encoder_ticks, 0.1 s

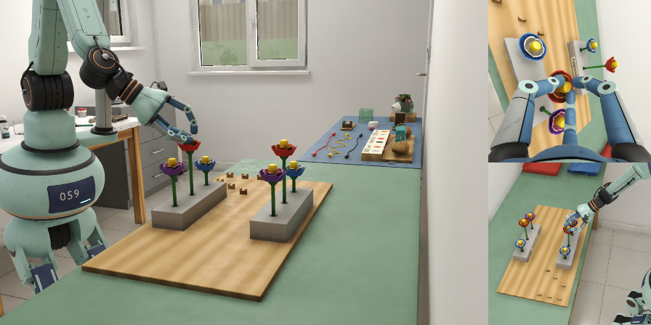R joints 7 12 126 -91 -41 106, 481 99 206, 49 59 -64, 87 -31 38, 16, tips 0 -17 146, 11 7 145, -14 10 147. Torso joints 255. Base. Camera 1316 -598 406, -67 70 -25, 73 68 -3
2133,2185,3477,1018,1579,3259,16,0,-17,146,11,7,145,-14,10,147,255,0,0,2048

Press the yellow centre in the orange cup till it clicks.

2133,2186,3477,1019,1579,3258,18,0,-19,146,13,8,145,-16,11,147,255,0,0,2048
